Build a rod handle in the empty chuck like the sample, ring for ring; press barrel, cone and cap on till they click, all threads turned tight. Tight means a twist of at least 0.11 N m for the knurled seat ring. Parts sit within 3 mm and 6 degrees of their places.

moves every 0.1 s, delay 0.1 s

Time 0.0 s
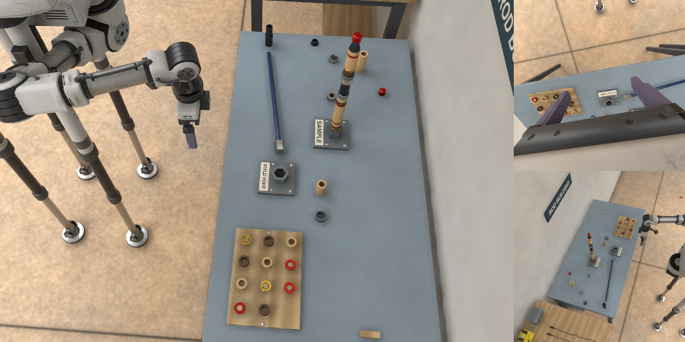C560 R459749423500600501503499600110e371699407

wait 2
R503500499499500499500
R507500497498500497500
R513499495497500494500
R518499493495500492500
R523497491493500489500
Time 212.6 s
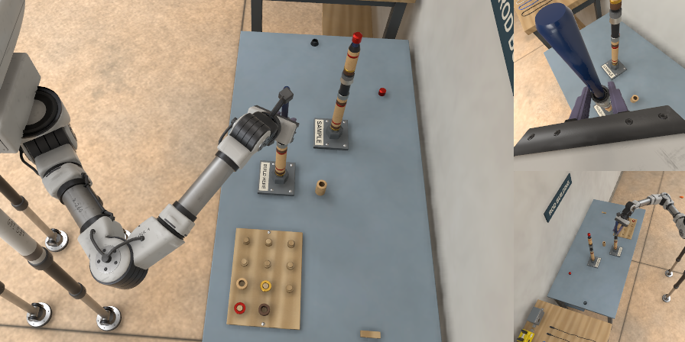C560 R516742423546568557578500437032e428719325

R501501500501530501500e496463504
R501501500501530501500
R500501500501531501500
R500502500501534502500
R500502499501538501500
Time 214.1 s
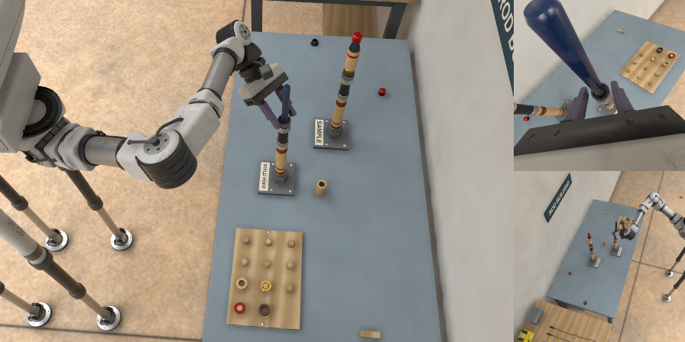C560 R516742420550568446426500432043e457694367

R501500500500476500500
R501499502500466500500
R501500502499460500500e476520446
R501500502500458500500
R501500502500458500500
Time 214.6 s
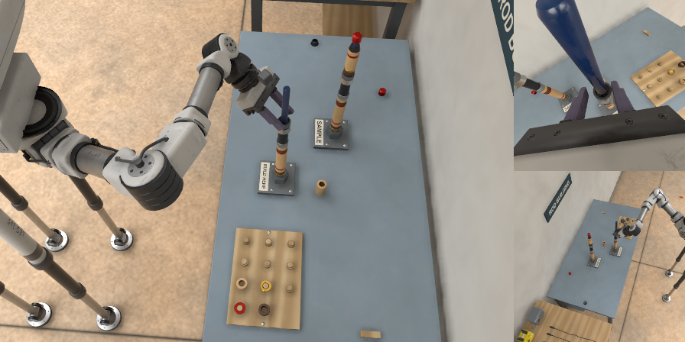C560 R516742421569568476468500405043e446699347

R500499502500458499500
R499500502499458500500
R500500501499460500500
R500499501500464500500
R499500501500467499500
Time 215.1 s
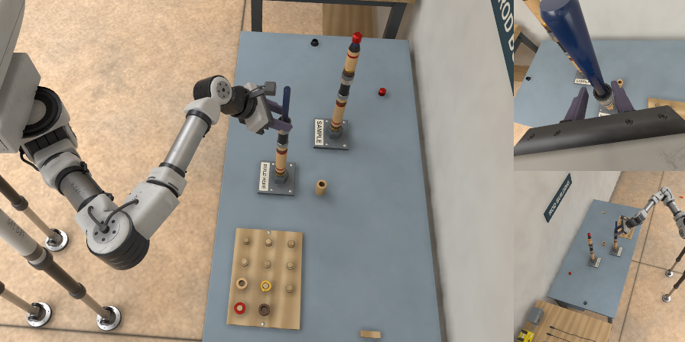C560 R516742422567569527537500407043e431711328

R499500501500469499500
R500500501500470500500
R500500501500469500500
R499501501500467500500
R498501501499464499500
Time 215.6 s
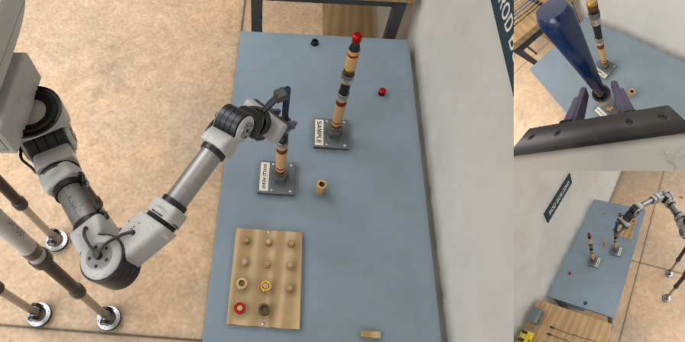C560 R516742423540568561583501445043e430725326

R498500501499461499500
R497500502499459500500
R497500501500458500500
R497501501500458499500
R497500500500460499486
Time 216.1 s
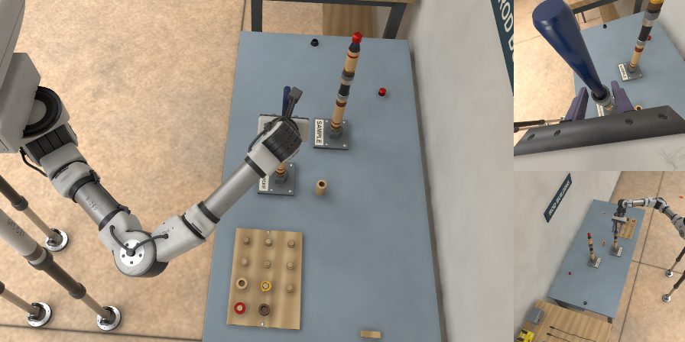C560 R514742423492568573599500511043e446733339

R498500500499468500500e528487534
R499500500499478500500
R499500500499489499500
R499501500
hold
